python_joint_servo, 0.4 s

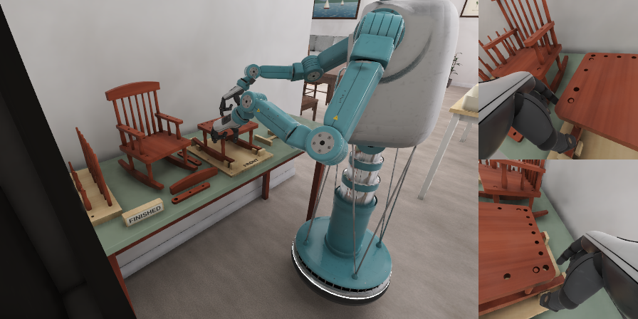R joints 59 2 -48 54 48 -55 14, 604 29 855, -17 28 -95, 91 42 -4, 38, tips 11 11 124, 14 83 125, 6 44 73. L joints 12 32 -15 112 18 -68 63, 503 260 845, 17 -39 -91, -87 -49 4, 39, tips 10 -10 124, 13 -86 125, 7 -43 72. Torso joints 319. Base. Camera 49 1034 1260, 39 -78 -49, -89 -45 0
right.servo_j([1.025, 0.039, -0.846, 0.945, 0.834, -0.965, 0.251])
right.gripper.move(0.038)
right.move_thumb(0.011, 0.011, 0.124)
right.move_index(0.014, 0.083, 0.125)
right.move_middle(0.006, 0.044, 0.073)
left.servo_j([0.216, 0.562, -0.254, 1.958, 0.310, -1.187, 1.107])
left.gripper.move(0.039)
left.move_thumb(0.010, -0.010, 0.124)
left.move_index(0.013, -0.086, 0.125)
left.move_middle(0.007, -0.043, 0.072)
torso.move(0.319)
base.move(0.000, 0.000, 0.000)

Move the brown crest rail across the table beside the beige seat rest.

right.servo_j([1.052, 0.067, -0.831, 1.022, 0.836, -1.041, 0.289])
right.gripper.move(0.047)
right.move_thumb(0.015, 0.005, 0.124)
right.move_index(0.015, 0.088, 0.125)
right.move_middle(0.006, 0.044, 0.074)
left.servo_j([0.237, 0.592, -0.223, 2.032, 0.357, -1.273, 1.110])
left.gripper.move(0.046)
left.move_thumb(0.014, -0.004, 0.124)
left.move_index(0.014, -0.089, 0.125)
left.move_middle(0.007, -0.043, 0.073)
